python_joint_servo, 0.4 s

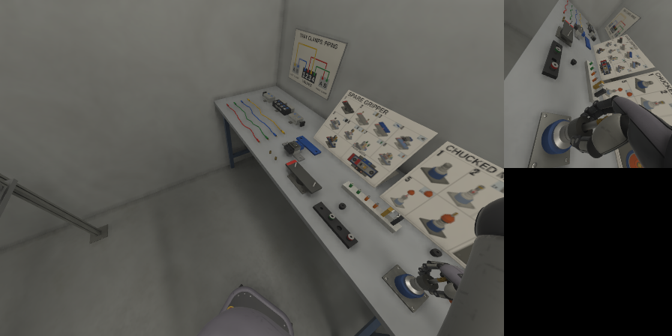R joints 121 0 -47 112 -75 64 45, 432 -335 104, -1 1 -100, 92 38 -1, 28, tips 13 19 104, 20 59 105, 5 59 105, -9 36 47. Torso joints 786. Base. Camera 117 39 656, 56 35 -75, 53 -85 0
arm.servo_j([2.118, -0.008, -0.821, 1.957, -1.310, 1.125, 0.793])
arm.gripper.move(0.028)
arm.move_thumb(0.013, 0.019, 0.104)
arm.move_index(0.020, 0.059, 0.105)
arm.move_middle(0.005, 0.059, 0.105)
arm.move_ring(-0.009, 0.036, 0.047)
torso.move(0.786)
base.move(0.000, 0.000, 0.000)

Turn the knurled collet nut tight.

arm.servo_j([2.230, -0.217, -0.638, 2.177, -0.691, 0.542, 1.215])
arm.gripper.move(0.013)
arm.move_thumb(0.016, 0.039, 0.099)
arm.move_index(0.018, 0.049, 0.102)
arm.move_middle(0.005, 0.050, 0.102)
